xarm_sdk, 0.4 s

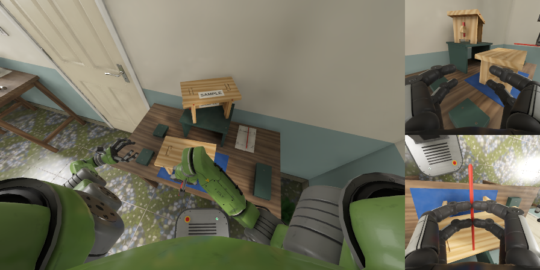R 283 85 213, 7 26 -96, 19 94 27, 0, tips 18 -9 130, 18 8 130, -18 8 131, -18 -9 131. L 467 381 174, 45 -89 0, -89 -45 1, 56, tips 18 36 136, 18 -36 136, -18 -37 147, -18 38 146. Base. Camera 103 1 835, 55 -1 -83, -1 -100 0
right.set_servo_cartesian([283.3, 84.9, 212.7, 164.4, 1.1, 168.3])
right.set_gripper_position(3)
right.move_thumb(18.1, -8.6, 130.1)
right.move_index(18.4, 7.8, 130.4)
right.move_middle(-18.4, 8.0, 130.7)
right.move_ring(-18.4, -8.6, 130.7)
left.set_servo_cartesian([466.7, 381.4, 174.2, 112.2, -89.7, 4.3])
left.set_gripper_position(376)
left.move_thumb(18.0, 35.9, 135.6)
left.move_index(18.4, -35.9, 136.0)
left.move_middle(-18.4, -37.4, 146.6)
left.move_ring(-18.4, 37.6, 146.4)
base.move(0.0, 0.0, 0.0)

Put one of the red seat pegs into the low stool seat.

right.set_servo_cartesian([232.7, 189.3, 189.0, 160.5, 0.0, 168.0])
right.set_gripper_position(1)
right.move_thumb(18.1, -6.3, 129.1)
right.move_index(18.4, 2.7, 127.8)
right.move_middle(-18.4, 2.4, 127.8)
right.move_ring(-18.4, -2.8, 127.8)
left.set_servo_cartesian([466.5, 381.6, 174.1, 106.1, -89.6, 10.4])
left.set_gripper_position(377)
left.move_thumb(18.5, 35.3, 135.7)
left.move_index(18.4, -36.3, 136.4)
left.move_middle(-18.4, -37.6, 146.7)
left.move_ring(-18.4, 37.3, 146.6)
base.move(-0.1, 0.0, 0.0)
